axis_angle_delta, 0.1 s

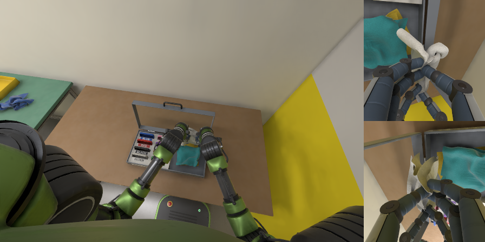R 485 -12 1020, 35 23 -91, -93 -2 -36, 0, tips 0 0 144, 12 13 143, -12 9 150. L 485 58 1020, 35 -22 -91, 93 -1 36, 0, tips 0 4 143, 12 -9 145, -12 -6 148. Base. Camera 100 13 1784, 52 10 -85, 19 -98 0

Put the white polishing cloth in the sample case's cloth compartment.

right position: -1.4 -0.1 -1.4; thumb: 0.0 2.5 -1.7; index: 0.0 -1.1 -0.5; middle: 0.0 -3.1 -1.7
left position: -1.4 0.0 -1.4; rotation: 0.74 0.67 0.10 0.1; thumb: 0.0 -2.4 -1.6; index: 0.0 1.7 -0.9; middle: 0.0 2.7 -1.6
base: 0.0 0.0 0.0
